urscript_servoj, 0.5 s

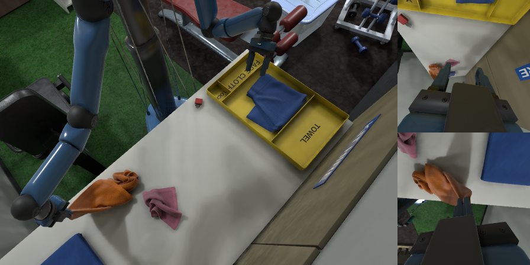R joints 65 43 55 0 -100 -80, 333 -747 251, -1 3 -100, 26 -96 -3, 3. L joints 15 4 128 43 -115 99, 456 176 356, 29 -56 -77, 95 9 29, 60. Torso joints 842. Base. Camera 781 -435 1206, -32 26 -91, 70 71 -4
servoj([1.1281, 0.7556, 0.9521, 0.0044, -1.7393, -1.3925]) # right
rq_move(247) # right
servoj([0.2684, 0.0656, 2.2307, 0.7496, -2.0005, 1.7305]) # left
rq_move(92) # left
set_torso([0.842])
set_base([0.000, 0.000, 0.0000])

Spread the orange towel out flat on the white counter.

servoj([1.1223, 0.6514, 1.2599, 0.0089, -1.8182, -1.4025]) # right
rq_move(251) # right
servoj([0.2722, 0.0657, 2.2325, 0.7524, -2.0036, 1.7298]) # left
